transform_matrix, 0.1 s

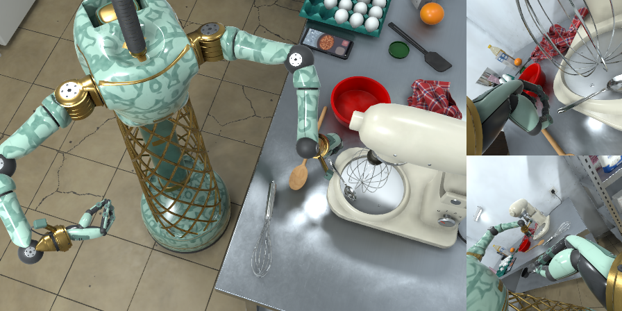R 311 -221 1110, -65 76 -5, 74 62 -26, 0, tips 11 34 103, 18 41 105, 3 41 105. L 390 375 972, -3 3 -100, 33 -94 -4, 0, tips 14 -34 90, 19 -40 90, 6 -38 52. Camera 866 -111 2273, -41 17 -90, 45 89 -3
right matrix: 0.164 0.741 -0.651 0.311 0.205 0.620 0.758 -0.221 0.965 -0.257 -0.050 1.110; gripper: 0.000; thumb: 0.011 0.034 0.103; index: 0.018 0.041 0.105; middle: 0.003 0.041 0.105
left matrix: 0.945 0.326 -0.029 0.390 0.327 -0.945 0.031 0.375 -0.017 -0.038 -0.999 0.972; gripper: 0.000; thumb: 0.014 -0.034 0.090; index: 0.019 -0.040 0.090; middle: 0.006 -0.038 0.052

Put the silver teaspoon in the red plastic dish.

right matrix: 0.164 0.741 -0.651 0.311 0.206 0.619 0.758 -0.221 0.965 -0.258 -0.051 1.110; thumb: 0.011 0.036 0.103; index: 0.018 0.042 0.105; middle: 0.003 0.041 0.104
left matrix: 0.945 0.326 -0.030 0.390 0.327 -0.945 0.030 0.375 -0.018 -0.038 -0.999 0.972; thumb: 0.015 -0.035 0.089; index: 0.016 -0.041 0.090; middle: 0.006 -0.039 0.053
